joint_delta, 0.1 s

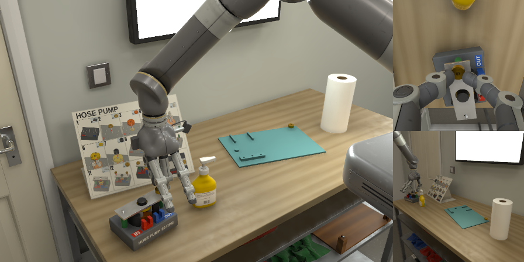R joints -53 49 -9 87 -4 51 -158, 483 452 955, 0 0 -100, -100 -9 0, 11, tips 0 -18 176, 30 124 157, 0 16 178, -30 125 157. Torso joints 877. Base. Camera -307 716 1535, 80 -38 -46, -44 -90 -1

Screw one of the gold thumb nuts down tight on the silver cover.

R502501502500499499495499t500499499i500500500m500500500r500500500 B500500500
